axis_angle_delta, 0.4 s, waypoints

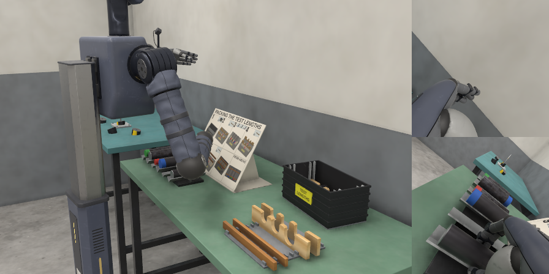R 333 28 44, 2 17 -99, 14 98 17, 30, tips 15 26 124, 24 71 126, 6 71 126, -10 41 58, -21 40 53. L 549 287 510, 68 -69 -24, -72 -70 -1, 96, tips 15 12 123, 21 -106 124, 4 -106 125, -13 -107 122, -28 -104 102. Base. Camera -541 -1343 637, 56 79 -26, 81 -58 -1

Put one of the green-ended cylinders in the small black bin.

right position: 0.0 -0.2 4.6; rotation: 0.69 -0.38 -0.61 0.1; gripper: 1.6; thumb: 0.4 3.0 -1.1; index: -0.2 -1.9 -0.5; middle: 0.0 -1.8 -0.6; ring: -0.1 0.1 -0.2; little: 0.0 0.1 -0.1
left position: 0.0 -0.1 0.0
base: 0.0 0.0 0.0
